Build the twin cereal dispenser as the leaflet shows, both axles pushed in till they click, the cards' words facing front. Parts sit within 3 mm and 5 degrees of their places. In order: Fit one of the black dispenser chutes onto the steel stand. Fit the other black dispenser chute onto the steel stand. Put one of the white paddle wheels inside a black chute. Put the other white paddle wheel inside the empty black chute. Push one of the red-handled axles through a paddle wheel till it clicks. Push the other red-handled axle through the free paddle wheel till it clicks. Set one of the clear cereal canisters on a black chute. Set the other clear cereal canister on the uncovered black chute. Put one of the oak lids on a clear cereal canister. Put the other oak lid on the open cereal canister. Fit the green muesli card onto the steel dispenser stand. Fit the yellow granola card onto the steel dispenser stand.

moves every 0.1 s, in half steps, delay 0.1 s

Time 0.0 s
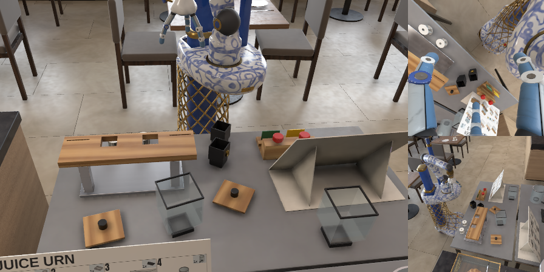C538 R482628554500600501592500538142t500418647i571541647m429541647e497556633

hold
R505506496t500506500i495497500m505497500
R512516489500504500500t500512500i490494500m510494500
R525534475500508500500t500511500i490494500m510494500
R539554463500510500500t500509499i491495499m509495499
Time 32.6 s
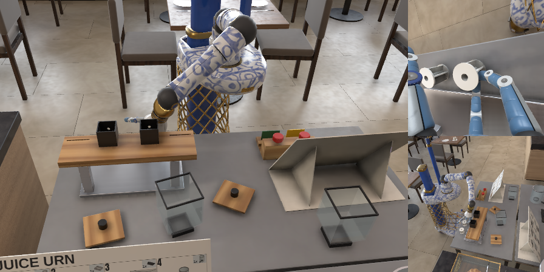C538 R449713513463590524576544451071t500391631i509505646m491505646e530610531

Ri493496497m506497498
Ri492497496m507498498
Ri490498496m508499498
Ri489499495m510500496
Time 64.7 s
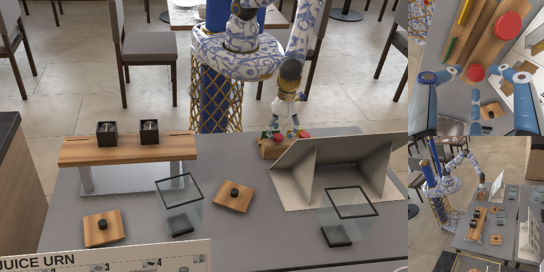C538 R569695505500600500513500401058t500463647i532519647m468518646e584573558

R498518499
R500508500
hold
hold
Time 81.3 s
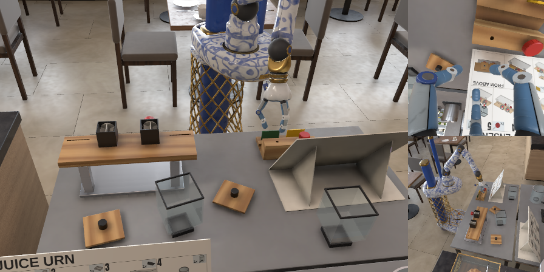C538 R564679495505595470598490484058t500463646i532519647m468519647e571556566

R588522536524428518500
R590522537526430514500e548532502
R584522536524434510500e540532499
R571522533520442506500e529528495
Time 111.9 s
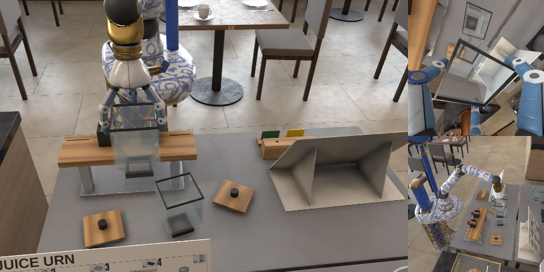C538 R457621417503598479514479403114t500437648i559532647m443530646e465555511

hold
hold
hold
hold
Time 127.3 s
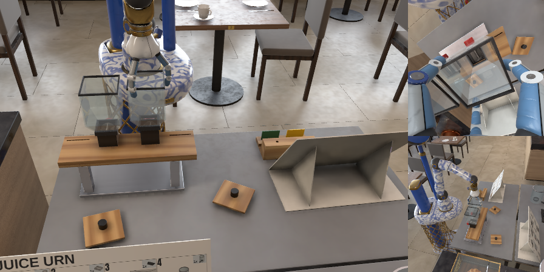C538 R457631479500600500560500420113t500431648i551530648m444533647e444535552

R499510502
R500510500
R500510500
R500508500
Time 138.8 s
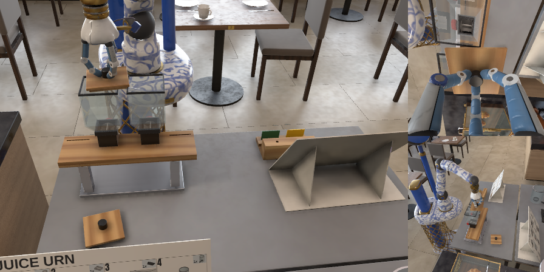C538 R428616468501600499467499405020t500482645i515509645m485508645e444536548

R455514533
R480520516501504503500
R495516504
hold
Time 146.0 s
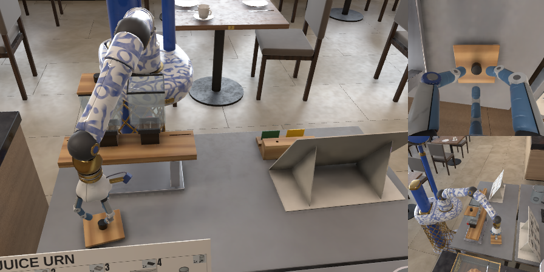C538 R427704417501600501480501402044t500470646i526515647m474515647e451596481

hold
hold
hold
hold
R498506499501500503500
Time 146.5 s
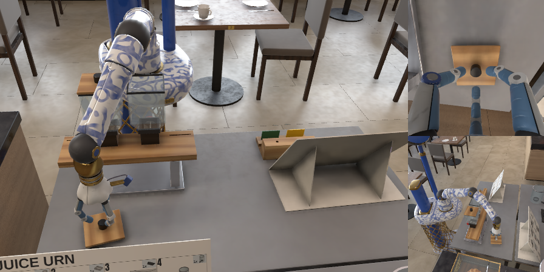C538 R428705417501600500480500402044t500470646i526515647m474515647e450598481

R497516501
R499526502
R499532502499500502500
R498530499
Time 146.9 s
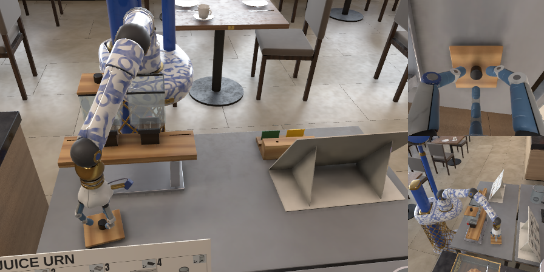C538 R427709417499600501480501402044t500470646i526515647m474515647e450600480

R500522500
hold
R500502500
hold
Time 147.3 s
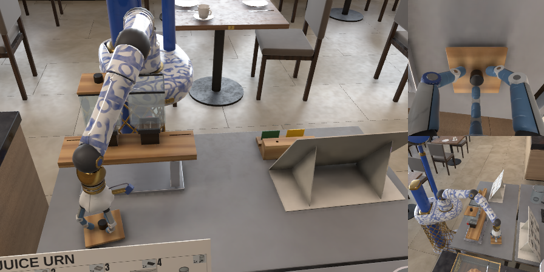C538 R427713417499600500480500402044t500470646i526515647m474515647e450603479

hold
Rt500502500i497499500m502499500
Rt500508500i492496500m507496500
Rt500511500i489494500m510494500
Rt500511500i489494500m510494500
Rt500506500i495497499m506497499
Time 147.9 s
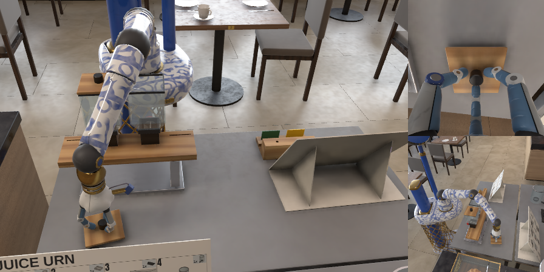C538 R427713417499600500480500402027t500479646i518511647m481511647e450603479

Rt500504498i493496496m506497497
Rt500509494i487492491m513493492
Rt500513493i482489489m517490490
Rt500512494i484490490
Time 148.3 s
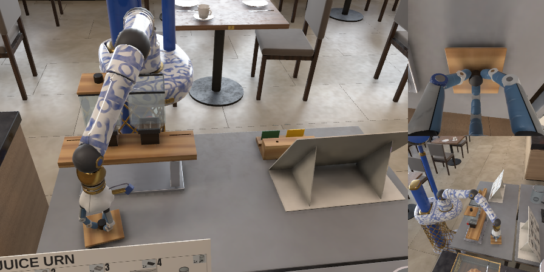C538 R427713417499600500480500402021t500481646i516509646m484509646e450603479

Ri484491491m515491491
hold
hold
R500486500
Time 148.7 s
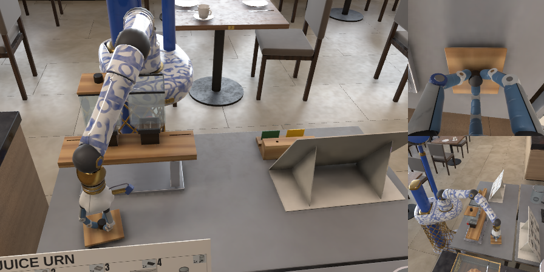C538 R427713417499600500480500402020t500481645i515509646m484509645e450603479

R500468500
R502442504
R505420510500502500500
R511396516500504500500t500514493i482489489m518490489e524424527
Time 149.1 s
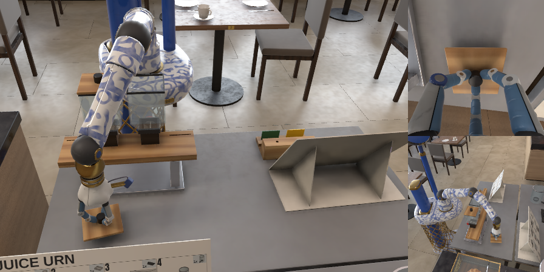C538 R427705417499600500480500402020t500481645i515509646m484509645e451598480

R516382524501506498500t500516492i480488487m520489488e527416536
R519376526503508499500t500518490i477487485m522488485
R518374528502508501500
R518376528502508501500
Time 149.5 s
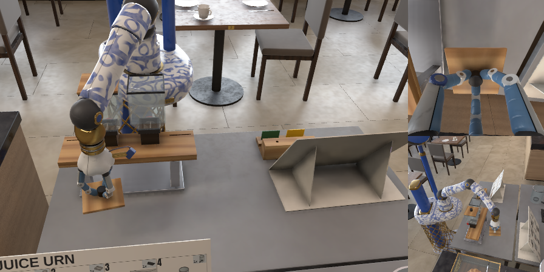C538 R431680422499600499475499403020t500482645i515509645m484509645e456581488

R518376528503508499500m522487486
R516376527503506499500
R516376527503506499500
R518376528503508499500
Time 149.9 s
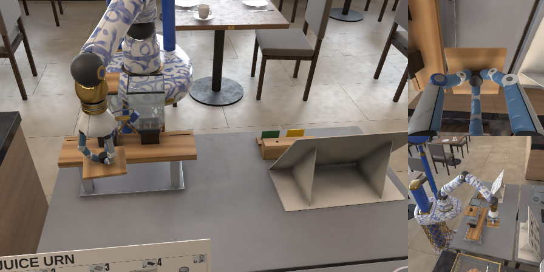C538 R435651428499600499470499405020t500482645i515509645m484509645e459562502

R518374528502508501500e507456549
R516374527500508500500e506460546
R517378525501508498500
R516390524503506499500
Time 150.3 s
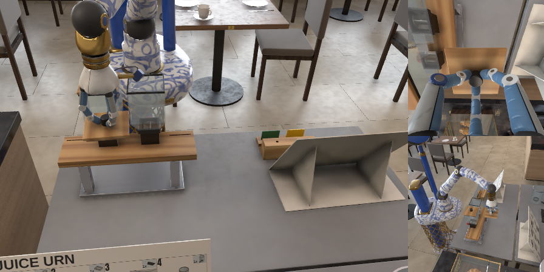C538 R439625434500600499464499407020t500482645i515509645m484509645e459553513

R513406520502506501500
R509434515
R506458509
R502480504
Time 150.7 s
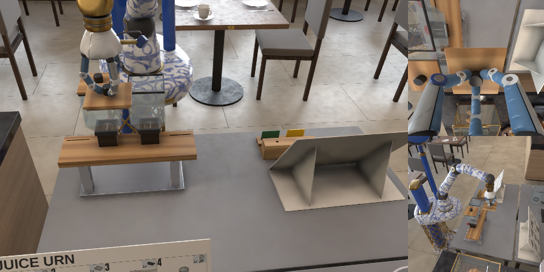C538 R441610437499600499462499408020t500482645i515509645m484509645e458549517

R500494500
hold
hold
hold
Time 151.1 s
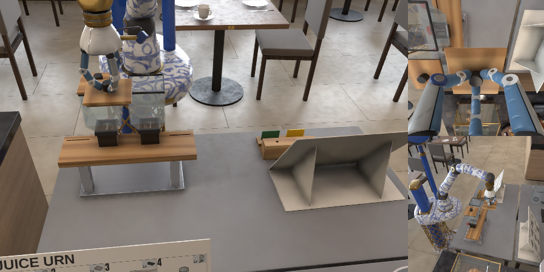C538 R441609437499600500462499408020t500482645i515509645m484509645e458549517

B496503500
B489509500
B482515500
B475520501
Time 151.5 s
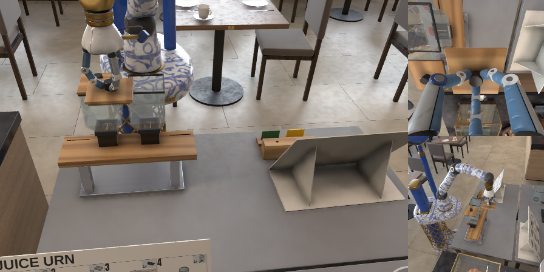C538 R442609441499600500462500408020t500482645i515509645m484509645e459550519

B470525501
B466528501
B464529501
B463529501
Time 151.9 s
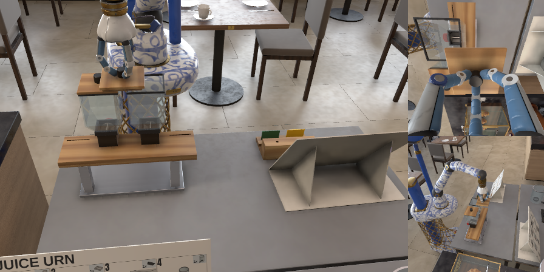C538 R447609457499600500462500407020t500482645i515509645m484509645e464550534

B465528500
B469526500
Ri478486485m521486486 B474522501
B480516501
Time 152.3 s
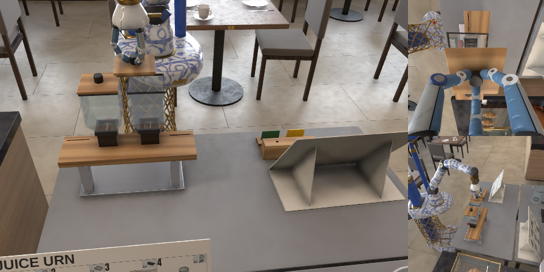C538 R452609475499600500462499407020t500482645i515509645m484509645e469549553

B488510500
hold
hold
hold
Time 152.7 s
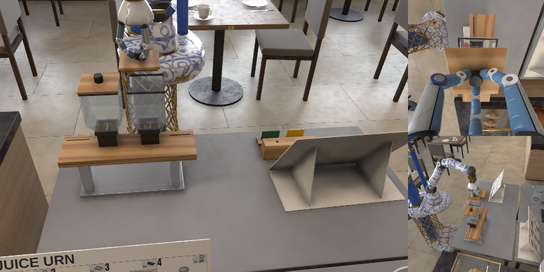C538 R454609480499600500462499407020t500482645i515508645m484509645e471549560

hold
hold
hold
hold
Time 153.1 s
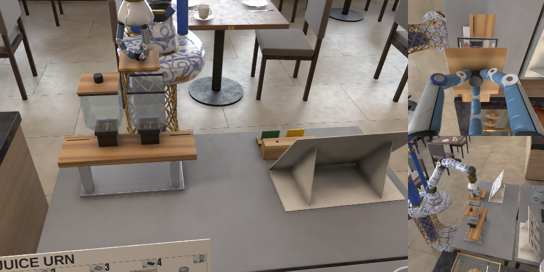C538 R453609480499600500462499407020t500482645i515508645m484509645e471550560

hold
R500508500
R498518499
R497532498500502500500
R495540497
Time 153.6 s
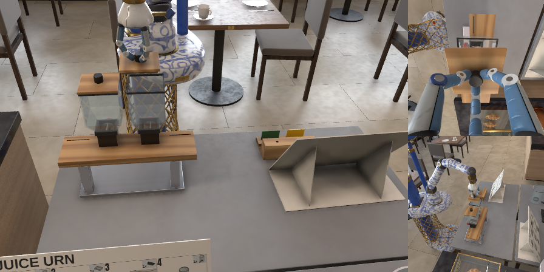C538 R453612479499600500462499407020t500482645i515508645m484509645e471550559

R496534495
R497522498499500497500
R498512499
hold
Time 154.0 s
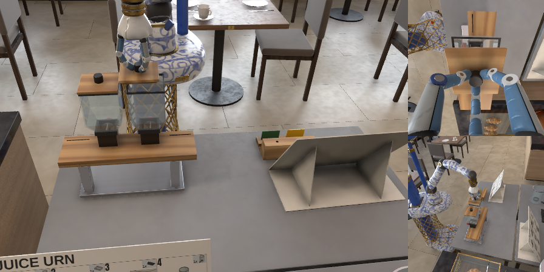C538 R452618479500600500461500408020t500482645i515508645m484509645e471551558

hold
hold
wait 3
R502498501
R503500502
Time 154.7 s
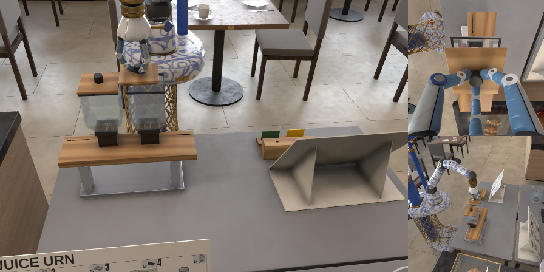C538 R453619479500600500461500408020t500482645i515508645m484509645e471551558

R504502500502502501500
R504504500
R507504500
R508504503
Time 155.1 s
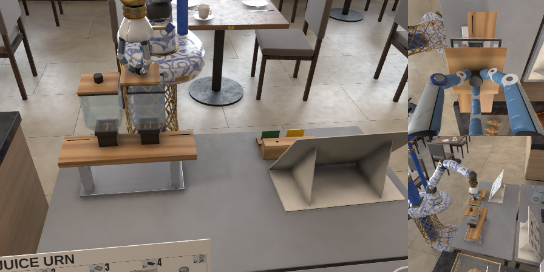C538 R453620479500600501461500408020t500482645i515508645m484509645e472551558

R508506503
R509506501500502500500
R509506501
R511506502
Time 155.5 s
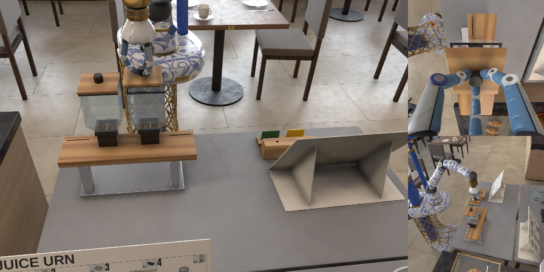C538 R455621479500600500460500408020t500482645i515508645m484509645e472551558

R508506503
R504506500
R502508501
R500510500
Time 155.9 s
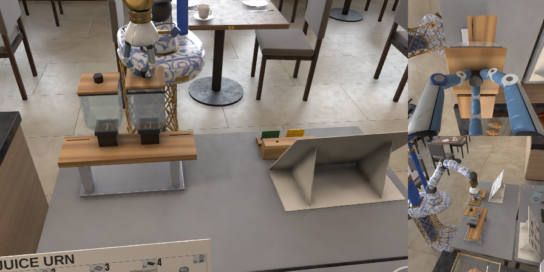C538 R457623479500600501460500408020t500482645i515508645m484509645e473551558

R500510500
R500510500
R500510500
R500508500
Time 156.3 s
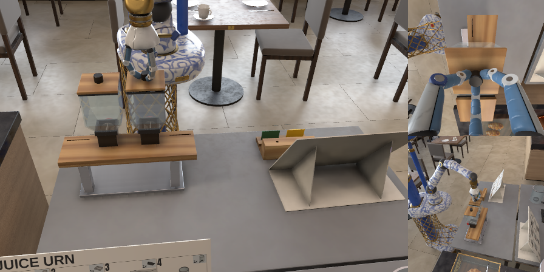C538 R457625479500600501460500408020t500482645i515508645m484509645e473551558

R500506500
R500506500
R500498500
hold
hold
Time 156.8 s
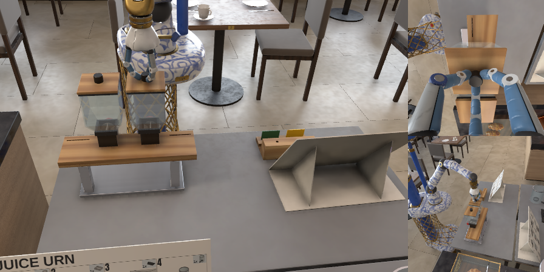C538 R457626479500600501460500408020t500482645i515508645m484508645e473551558

hold
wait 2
R499500502t500510495i488492493m512492493
Rt500501500i499499500m501499500
Rt500499500i501500500m499500500
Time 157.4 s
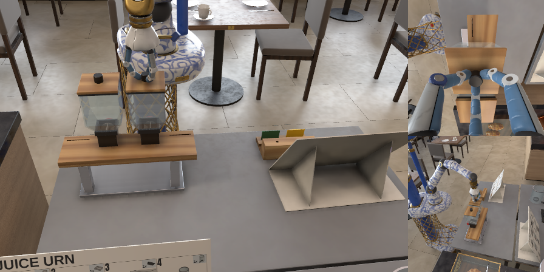C538 R457626479500600500460500408020t500481645i515508645m484508645e473551558

Rt500499500i501501500m499501500
Rt500498500i501501500m499501500
Rt500498500i502501500m498501500
R500500500t500495500i506503500m495503500
Rt500495501i506504500m495503501
Rm496503501
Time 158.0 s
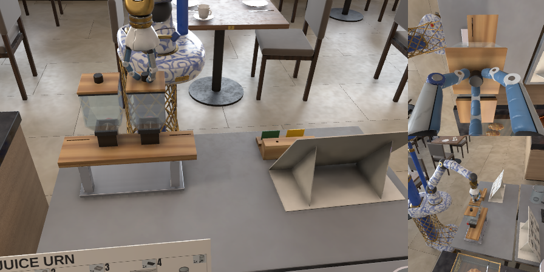C538 R457626480500600500460500408029t500477645i519511646m481511646e473551558

Rt500498501
hold
Rt500499500
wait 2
R500488500
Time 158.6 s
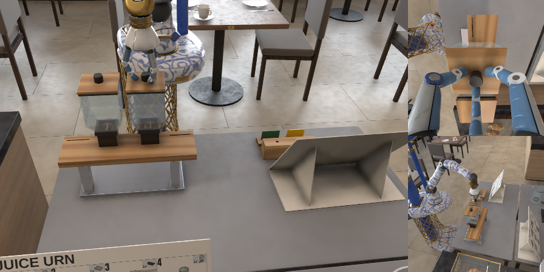C538 R457626479500600500460500408038t500473646i524514646m477513646e473551558

R500476500
R500470500
R500472500
R500482500
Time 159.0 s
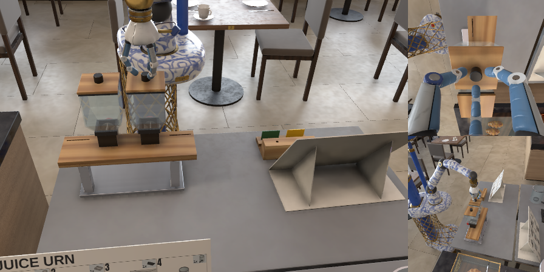C538 R457620479500600500460500408038t500473646i524514646m477513646e473551559

hold
R500498500
hold
R502500501i501500500
R511500505i499500500
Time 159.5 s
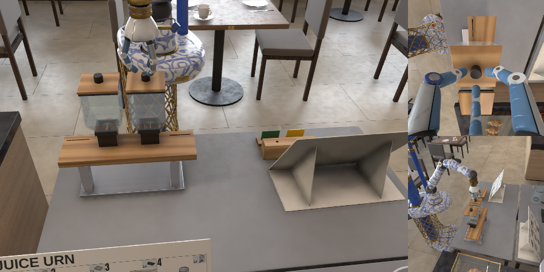C538 R457619479500600500460500408038t500473646i524514646m477513646e473550559

R527498510502496501500
R553496521501492503500
R579498533500490504500
R599508541500488504500
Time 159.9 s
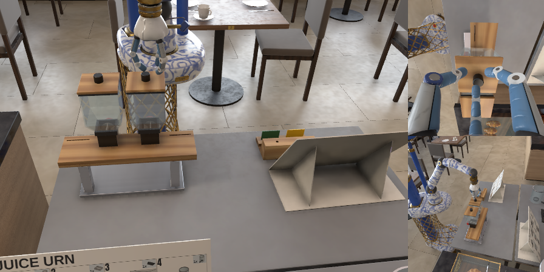C538 R467619484498600500464500407038t500473646i523514646m477513646e476548564

R610522543500484504500
R610542543500484504500
R606558542502486504500
R601570542502486504500e547512515
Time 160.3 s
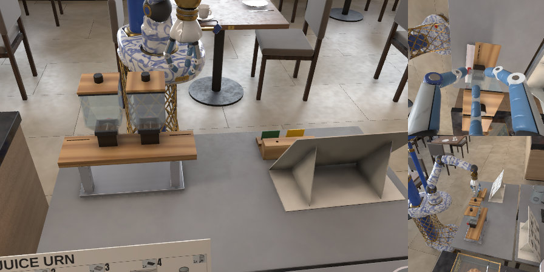C538 R487626492495600500473498404038t500473646i523514646m477513646e481546570

R596576539501488503500
R594578538501488503500
R593580537501486503500
R593580537501486503500
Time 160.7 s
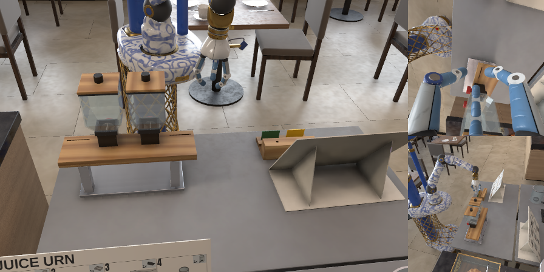C538 R510644501491600500484499401038t500473646i523514646m477513646e493551573

R594580538501488503500
R594580538501488503500
R593580537501488503500
R592580538501488503500
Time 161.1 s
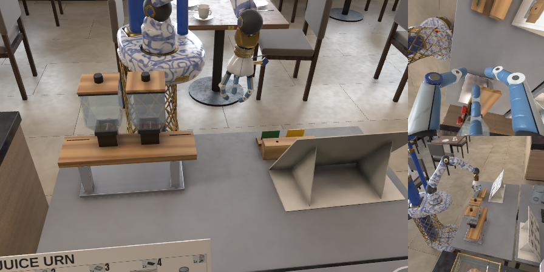C538 R530661508488599500493499400038t500473646i523514646m477513646e506560573

R593578540499486502500
R594578538499486502500
R593580537501488503500
R593580537501488503500
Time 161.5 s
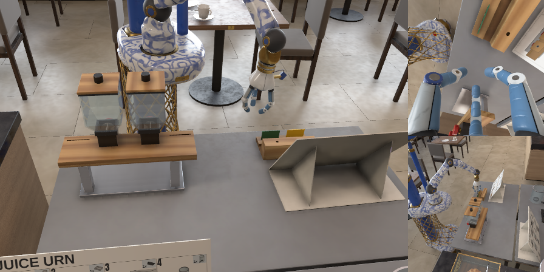C538 R550678517485599499503499400038t500473646i523514646m477513646e518574573

R591578536501488503500e554584508
R581572532502488501500e545582507
R567564525502490501500
R540550516
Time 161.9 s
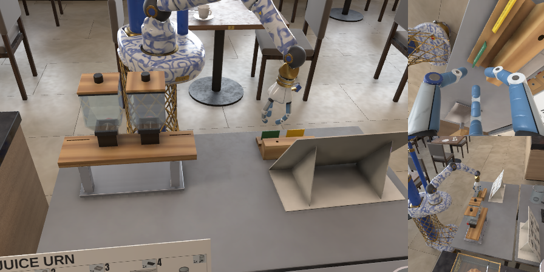C538 R565692523482598499510501401038t500473646i523514646m477513646e526587574

R516534505
R503516499
hold
hold
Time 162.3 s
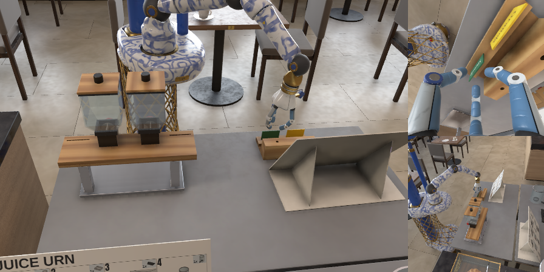C538 R569699524482598499512501401038t500473646i523514646m477513646e529596574

hold
hold
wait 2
R501508498498498499500
R501518494497498501500
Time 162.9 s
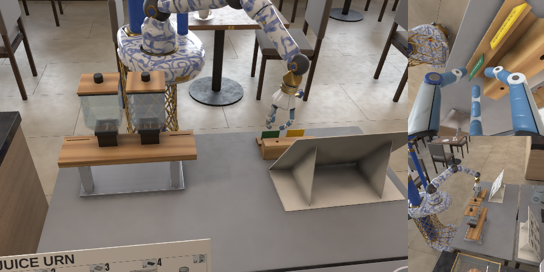C538 R569699524483599498512500401038t500473646i523514646m477513646e529596574

R501532494
R500540496
R500536500
R500526500
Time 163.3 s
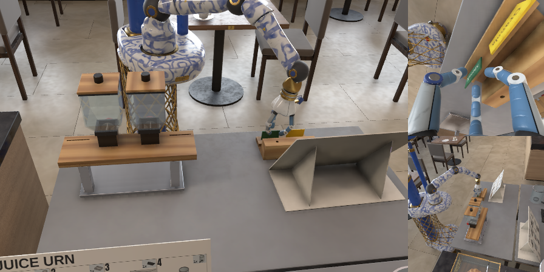C538 R569707523482598497512500401038t500473646i523514646m477513646e530601572

R500512500
hold
hold
hold
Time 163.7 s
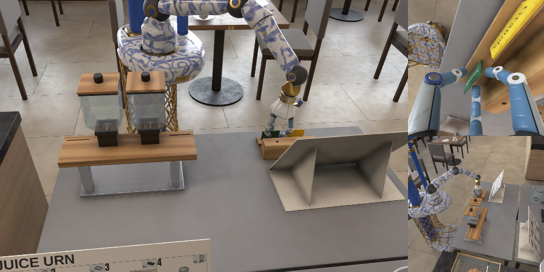C538 R569708523482598497512499401038t500473646i523514646m477513646e531602572

Rt500504500i497498500m504498500
hold
Rt500504500m504498500
Rt500504500i497498500m504497500
Rt500504500m504497500
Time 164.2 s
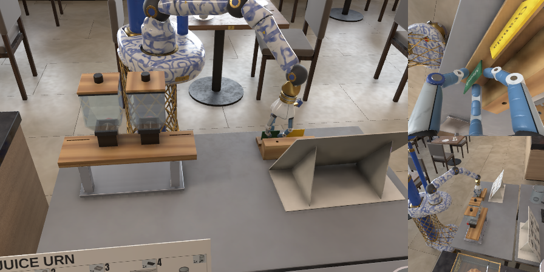C538 R569708523482598497512499401031t500477646i521512646m480512647e531602572

Rt500504500i497498500m504497500
Rt500504500i497498500m504498500
Rt500504500i497498500m504498500
Rt500504500i497498500m505498500
